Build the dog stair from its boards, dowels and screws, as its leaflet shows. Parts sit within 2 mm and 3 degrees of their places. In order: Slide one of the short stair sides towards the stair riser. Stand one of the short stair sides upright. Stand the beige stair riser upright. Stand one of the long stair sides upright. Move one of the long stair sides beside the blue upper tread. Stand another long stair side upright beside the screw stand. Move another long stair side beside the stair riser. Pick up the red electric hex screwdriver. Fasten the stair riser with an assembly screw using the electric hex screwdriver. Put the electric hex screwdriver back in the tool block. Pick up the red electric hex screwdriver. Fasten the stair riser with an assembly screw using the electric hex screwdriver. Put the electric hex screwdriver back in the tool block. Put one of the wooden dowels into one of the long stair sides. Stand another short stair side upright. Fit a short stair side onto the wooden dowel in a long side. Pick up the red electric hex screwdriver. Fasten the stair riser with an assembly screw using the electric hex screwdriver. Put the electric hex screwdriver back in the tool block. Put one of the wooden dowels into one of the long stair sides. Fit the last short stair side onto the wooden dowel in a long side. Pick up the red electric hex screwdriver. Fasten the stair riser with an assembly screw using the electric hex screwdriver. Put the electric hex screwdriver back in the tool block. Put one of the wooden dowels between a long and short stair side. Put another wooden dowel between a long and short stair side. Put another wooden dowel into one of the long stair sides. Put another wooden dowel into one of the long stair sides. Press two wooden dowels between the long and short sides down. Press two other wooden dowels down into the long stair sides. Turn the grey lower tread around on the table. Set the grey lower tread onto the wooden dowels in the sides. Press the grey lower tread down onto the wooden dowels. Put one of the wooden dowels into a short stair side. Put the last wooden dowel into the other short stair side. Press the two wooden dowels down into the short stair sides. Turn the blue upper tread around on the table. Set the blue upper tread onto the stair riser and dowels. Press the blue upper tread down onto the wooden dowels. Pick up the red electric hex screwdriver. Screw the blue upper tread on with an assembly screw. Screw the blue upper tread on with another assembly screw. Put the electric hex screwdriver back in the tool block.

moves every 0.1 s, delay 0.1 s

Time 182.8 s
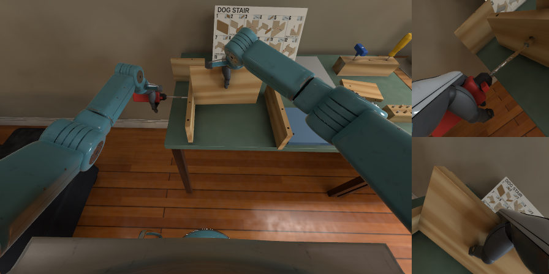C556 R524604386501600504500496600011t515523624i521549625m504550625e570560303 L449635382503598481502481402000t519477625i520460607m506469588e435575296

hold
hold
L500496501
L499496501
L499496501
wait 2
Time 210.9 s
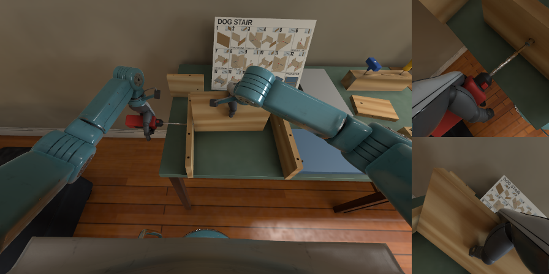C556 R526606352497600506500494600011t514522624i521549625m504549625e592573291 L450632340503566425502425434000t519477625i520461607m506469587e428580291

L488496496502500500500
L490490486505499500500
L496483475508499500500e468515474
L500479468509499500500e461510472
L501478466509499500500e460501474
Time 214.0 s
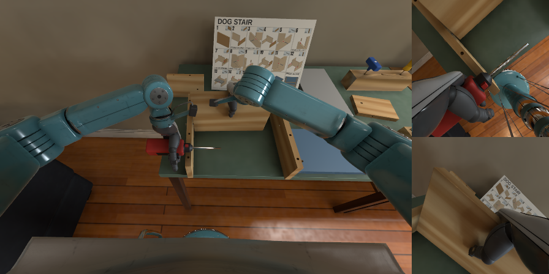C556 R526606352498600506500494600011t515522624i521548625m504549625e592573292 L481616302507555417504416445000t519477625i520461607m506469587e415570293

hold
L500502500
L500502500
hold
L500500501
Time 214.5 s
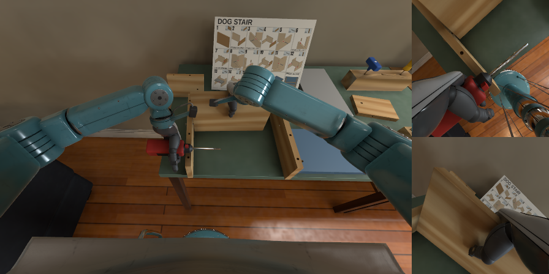C556 R526606352498600506500494600011t515522624i521548625m504549625e592573292 L481617303507555417504416445000t519477625i520461607m506469587e415570292

L500501501
hold
L500501500
hold
L500501500
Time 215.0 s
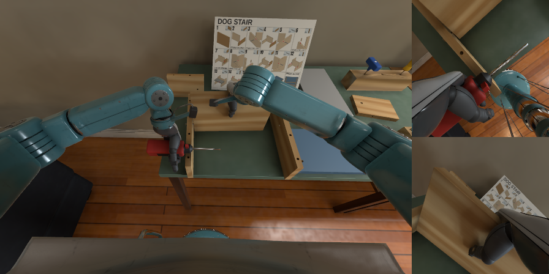C556 R526606352498600506500494600011t515522624i521548625m504549625e592573292 L481618303507555417504416445000t519477625i520461607m506469587e416571292

L500501501
L500502501
hold
L500499500
hold
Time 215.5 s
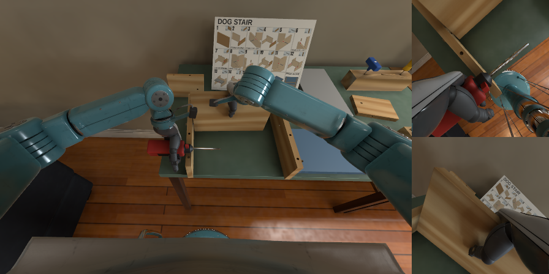C556 R526606352498600506500494600011t515522624i521548625m504549625e592573292 L481618303507555417503417445000t519477625i520461607m506469587e415571292

hold
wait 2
L500500500
hold
L500494498502499500500
L500487495504499500500
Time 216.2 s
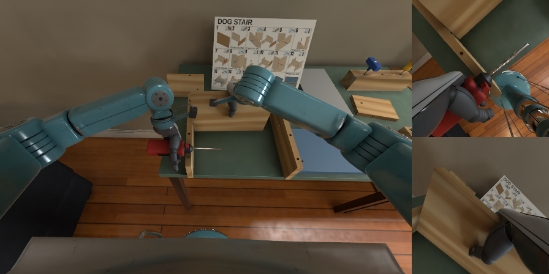C556 R526606352498600506500494600011t515522624i521548625m504549625e592573292 L481618303507555417504417445000t519477625i520461607m506469587e416571292

L492485498506500501500
L481490505507500501500
L472496511508500500500
L469500512507501500500
L468502512507501500500
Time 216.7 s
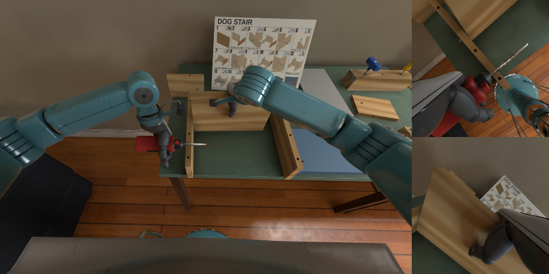C556 R526606352498600506500494600011t515522624i521548625m504549625e592573292 L473614305507564424504423436000t519477625i520461607m506469587e408568290

L468503513507501500500
L468503514507501500500
L468503514507500501500
L469503514507500501500
L470504514507501501500
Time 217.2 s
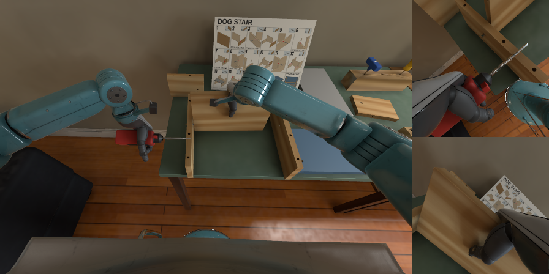C556 R526606352498600506500494600011t515522624i521548625m504549625e592573292 L456616312506573432504431427000t519477625i520461607m506469587e397564283

L476508518
L485513524500500500500
L493516529497501500500
L497517530496501501500
L499518530496501501500
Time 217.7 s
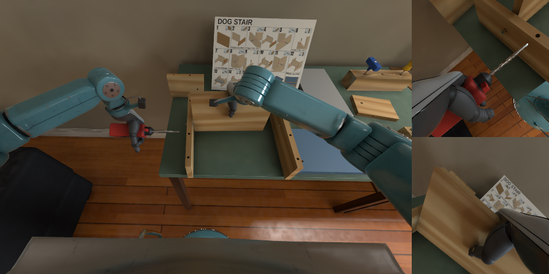C556 R526606352498600506500494600011t515522624i521548625m504549625e592573292 L447622324505573432503432427000t519477625i520461607m506469587e396564283

L499518530495501501500
L499517529496501501500
L500515527497500501500
L503510519498500501500
L507505510
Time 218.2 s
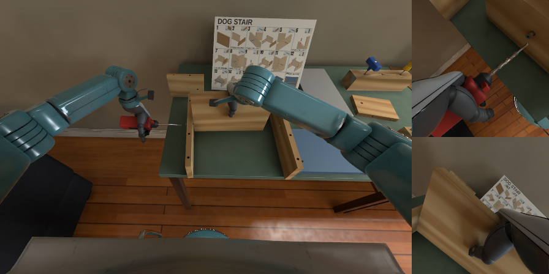C556 R526606352498600506500494600011t515522624i521548625m504549625e592573292 L447631338504567425503425434000t519477625i520461607m506469587e412566293

L507502503
hold
L501499500
Rt508545479i497475485
hold
hold
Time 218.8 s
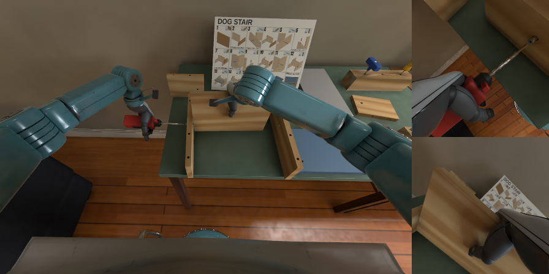C556 R526606352498600506500494600011t515522624i521548625m504549625e592573292 L449632340503566425503425434000t519477625i520461607m506469587e417567295

L501499500
L503499500
L504499500
L503499500
L503499500
L503499500
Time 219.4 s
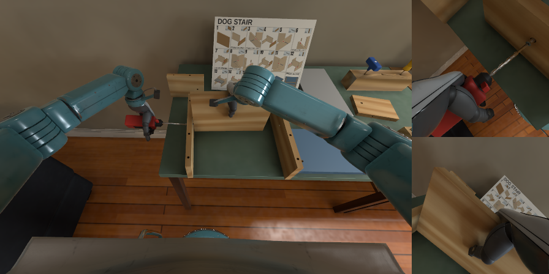C556 R526606352498600506500494600011t515522624i521548625m504549625e592573292 L450632340503566425503425434000t519477625i520461607m506469587e418567296

L503499500
L503499500
L503499500
L503499500
L503499500500501500500
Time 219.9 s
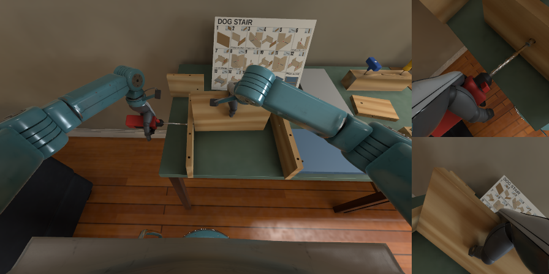C556 R526606352498600506500494600011t515522624i521548625m504549625e592572292 L451632340504566425503425434000t519477625i520461607m506469587e418567296

hold
hold
L500499500
L499499500
L498498500
hold
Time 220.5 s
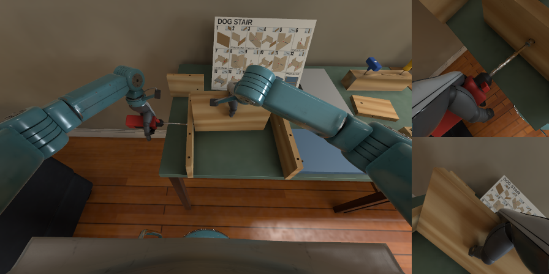C556 R526606352498600506500494600011t515522624i521548625m504549625e592572292 L451632340504566425503425434000t519477625i520461607m506469587e418567296

L501498500
L503499500
L504499500
hold
hold
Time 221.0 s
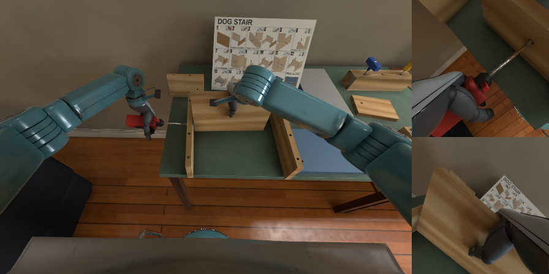C556 R526606352498600506500494600011t515522624i521548625m504549625e592572292 L451632340504566425503425434000t519477625i520461607m506469587e418567296

L502499500
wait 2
R497499499 L504499500
R495499500 L505499500e502497502
R493499500 L506499499e502497502
R492500499 L507499500e503498502
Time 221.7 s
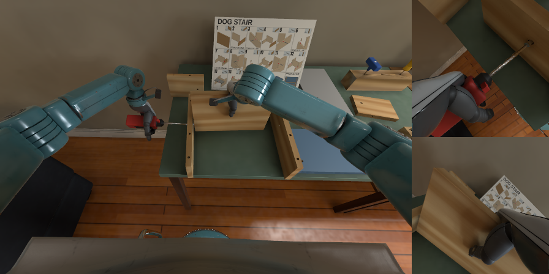C556 R526605352499600506500494600011t514522624i521548625m504549625e591572292 L451632340504566425503425434000t519477625i520461607m506469587e418566296

L508499500
R493501498
hold
L509499500
R492502498
L509498500
Rt507546479i497471482m501485491
L510498500
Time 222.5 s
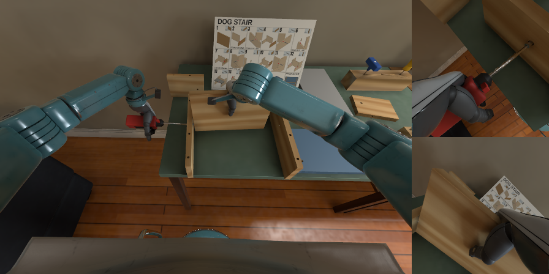C556 R525605352499600506500494600011t513522623i521548625m504549625e591572293 L451632340505566425504425434000t518476625i520461607m506469587e418566296

R492502497
R492502497
hold
R492502497
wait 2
R491502497 L511498500
R490502497 L512498500
R490502497 L513498500
R490502496
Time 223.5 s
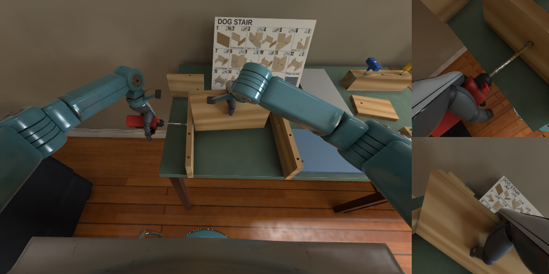C556 R525605353499600506501494600011t512523623i521548625m505549625e590572293 L451632340506566425504425434000t518476625i520461607m506469587e418566296

hold
hold
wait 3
R493504496 L509498501
R495504496 L506498501
R498504497 L504498501
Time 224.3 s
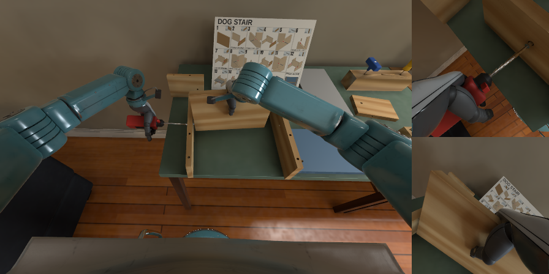C556 R525604352499600506501494600011t511523623i521548625m505549625e590572293 L452632340506566425504425434000t518476625i520461607m506469587e418566296

R500503497 L502498500
R501502498 L500499500
R501501498 L498499500
R501500499
hold
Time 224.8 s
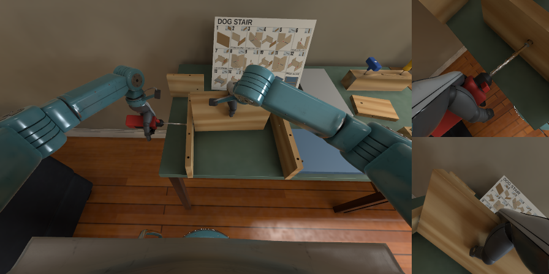C556 R526605352498600506500494600011t513523623i521549625m505549625e592573292 L451632339504566425503425434000t519477625i520461607m506469587e418566296

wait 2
L502499500
Rt506545479i497471481 L505499500
L508499500
L509500500
L508500500
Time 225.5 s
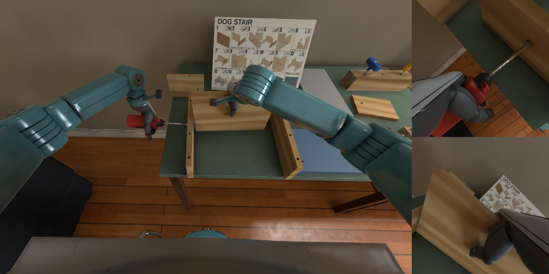C556 R527605352498600506501494600011t512523623i521548625m505549625e592573292 L452632340504566425503425434000t519477625i520461607m506469587e419566296

hold
R496501498
L506499500
hold
L507499500
hold
L507499500
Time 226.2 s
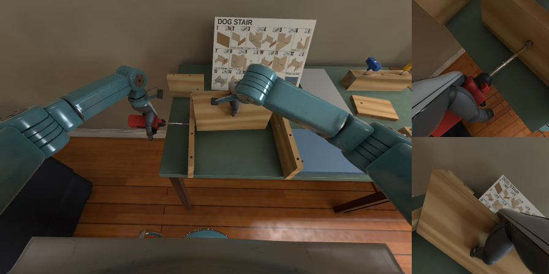C556 R527605352498600506501494600011t511523623i521548625m505549625e592572292 L453632340505566425503425434000t518476625i520461607m506469587e419567296

hold
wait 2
R492501498 L507499500
R489501498
R486501498 L508499500
R485502498
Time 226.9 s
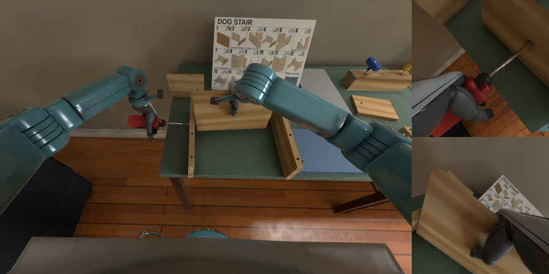C556 R527605352499600506501494600011t511523623i521548625m505549625e592572292 L453632340505566425503425434000t518476625i520461607m506469587e419567296

R485502497t510545479 L511498500
R486503497 L512498500
R487503496
hold
hold
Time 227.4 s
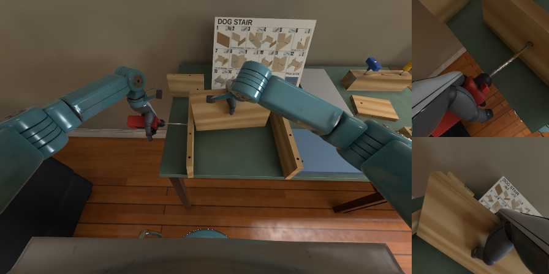C556 R525604353499600506501494600011t509523623i521548625m505549625e590572293 L452632340506566425504425434000t517476625i520461607m506469587e418567296

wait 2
R491505496 L510498501
R494505496 L508497501
R497505496 L505497501
R499504497 L503498501
R500503497 L500498501
R502502498 L498498500
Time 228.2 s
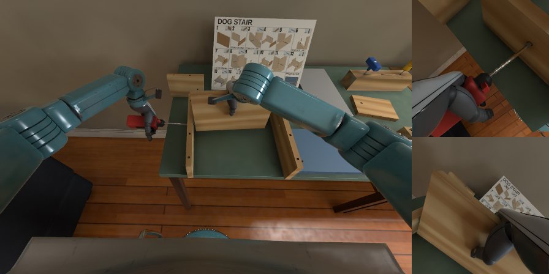C556 R525605352498600506501494600011t510523623i521548625m505549625e591573292 L452632340505566425503425434000t518476625i520461607m506469587e418567296

L496498500
L494499501
L493499501
L493499500
hold
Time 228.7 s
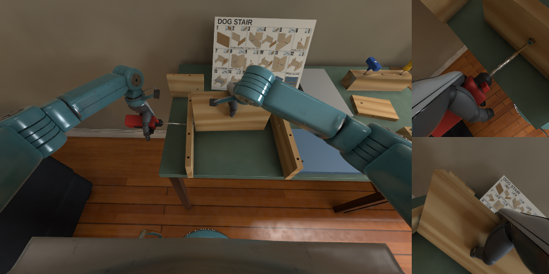C556 R526606352498600506500494600011t511523623i521548625m505549625e592573291 L449632340503566425503425434000t519476625i520461607m506469587e418566296

Rt508545479
hold
hold
L500492500
L500483500
L500476500
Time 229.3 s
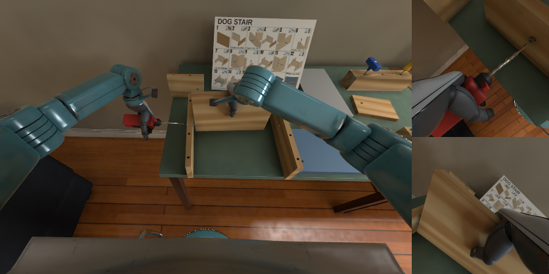C556 R526606352498600506500494600011t511523623i521548625m505549625e592573291 L449630340503566425503425434000t519477625i520461607m506469587e417566295

L500474500
L502472500
L505474500
L513483499
L520492499
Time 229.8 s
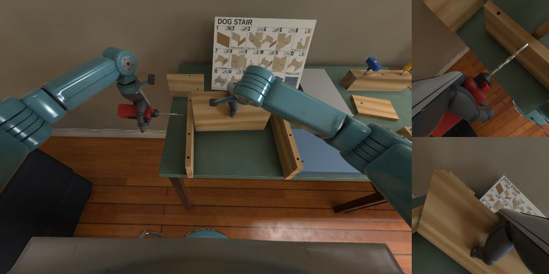C556 R526606352498600506500494600011t511523623i521548625m505549625e592573291 L450617340503566425503425434000t519477625i520461607m506469587e414561296

L521498498
Rt507545480 L516499499
L508500499
hold
hold
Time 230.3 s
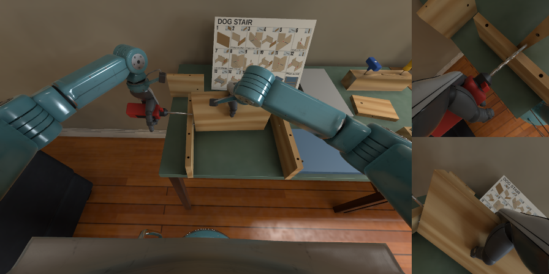C556 R526606352498600506500494600011t510523623i521548625m505549625e592573291 L457616339503566425503425434000t519477625i520461607m506469587e418561298

L501499500
hold
L501499500
R499499499 L503499500
R498499499 L505499500
R498499499 L506499500
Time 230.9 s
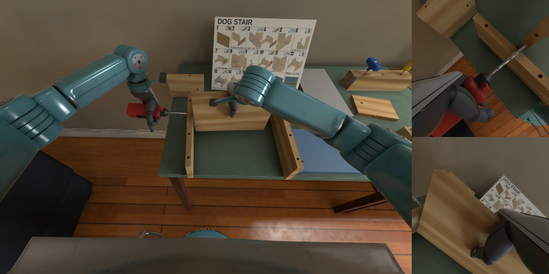C556 R526606352498600506500494600011t510523623i521548625m505549625e592573291 L458616339503566425503425434000t519477625i520461607m506469587e418562298

L505499500
R497498499 L506499500
R496498499
hold
hold
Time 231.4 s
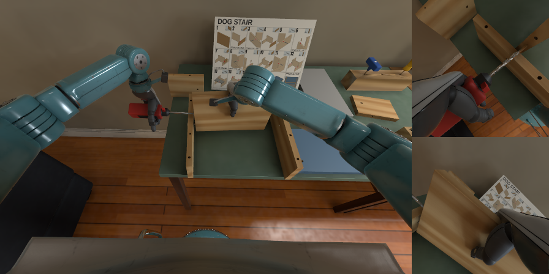C556 R526606352498600506501494600011t509523623i521548625m505549625e591573291 L459616339504566425503425434000t519477625i520461607m506469587e419562298

hold
hold
hold
hold
hold
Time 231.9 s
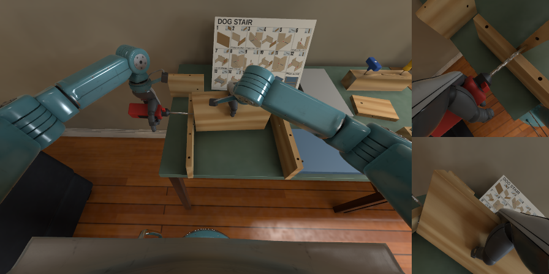C556 R526606352498600506501494600011t509523623i521548625m505549625e591573291 L459617339505566425504425434000t519477625i520461607m506469587e419562298

hold
hold
hold
R498499498 L495498500
R499499498 L486499500
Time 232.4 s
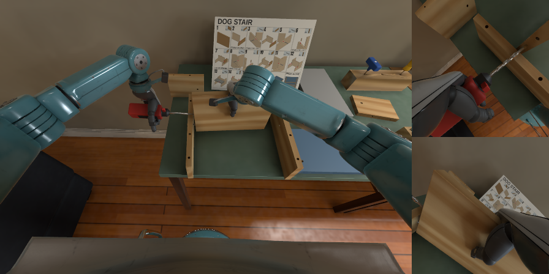C556 R526606352498600506501494600011t509523623i521548625m505549625e591573291 L459617339504566425504425434000t519477625i520461607m506469587e419562298

L478503500e487497496
L477508500e488498495
L482515501e494503496
L490522501e500508497
L496525500501501500500e504510499
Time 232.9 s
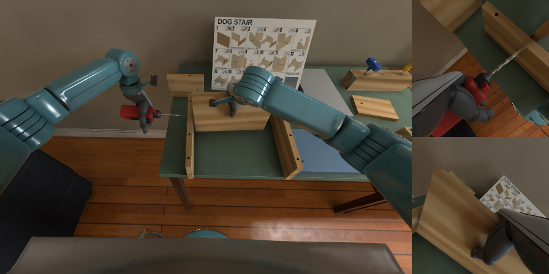C556 R526606352498600506500494600011t510523623i521548625m505549625e591573291 L450621339503566425503425434000t519477625i520461607m506469587e415563296

L500524501e507509499
L503518500501501500500e508507500
L504511500e506504502
L503505500
Rt507545480i497472482
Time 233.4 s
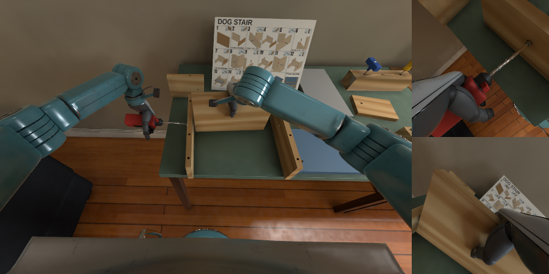C556 R526606352498600506500494600011t510523623i521548625m505549625e591573291 L450631340503566425502425434000t519477625i520461607m506469587e418566296

L500499500
hold
hold
L500500500
hold
L500500500
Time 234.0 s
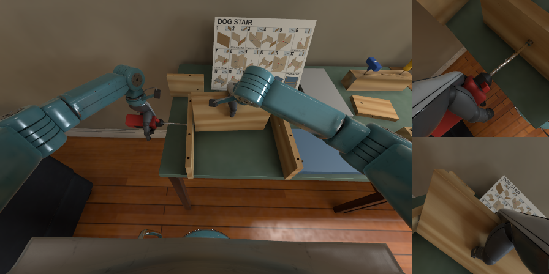C556 R526606352498600506500494600011t510523623i521548625m505549625e591573291 L450632340503566425502425434000t519477625i520461607m506469587e418566296

L500500500
hold
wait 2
L501499500
L502499500
L503499500
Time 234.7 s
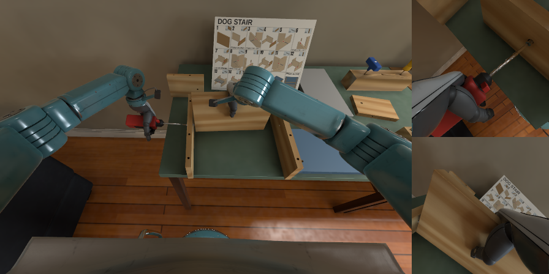C556 R526606352498600506500494600011t510523623i521548625m505549625e591573291 L451632340503566425502425434000t519477625i520461607m506469587e418566296

hold
R499498499 L502499500
L503499500
hold
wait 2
R497499499 L503499500
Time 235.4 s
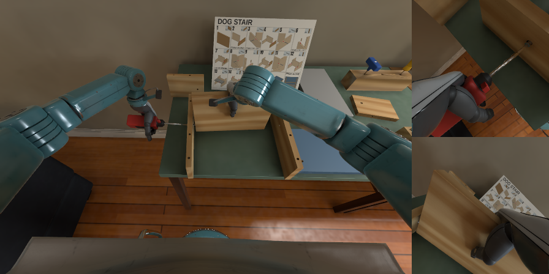C556 R526606352498600506501494600011t509523623i521548625m505549625e591573291 L452632340503566425502425434000t519477625i520461607m506469587e418566296

L504499500
R496500499 L505499500
R495501499 L506499500
hold
hold
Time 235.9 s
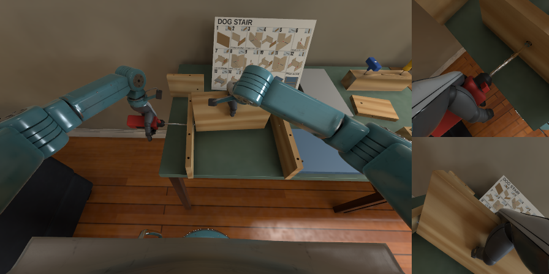C556 R526605352499600507501493600011t508523623i521548625m505549625e591573292 L452632340504566425502425434000t519476625i520461607m506469587e419567296

hold
hold
hold
hold
hold
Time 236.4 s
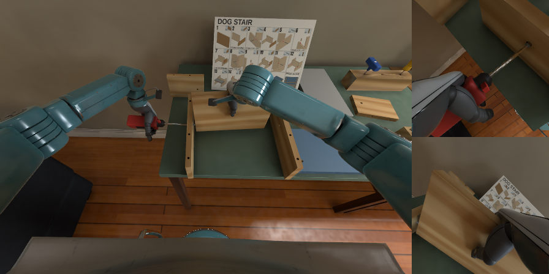C556 R526605352499600506501494600011t508523623i521548625m505549625e591573292 L452632339504566425502425434000t518476625i520461607m506469587e418567296

hold
hold
hold
L505498501
Rt512545480
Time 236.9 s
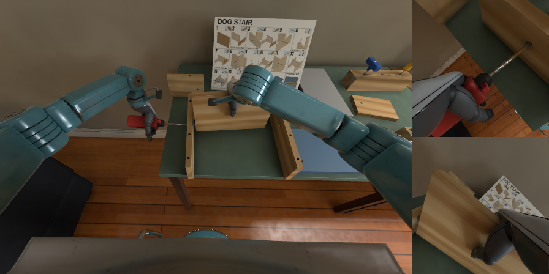C556 R526605352499600506501494600011t508523623i521548625m505550625e591573292 L452632339504566425502425434000t518476625i520461607m506469587e418567296

hold
hold
hold
hold
hold
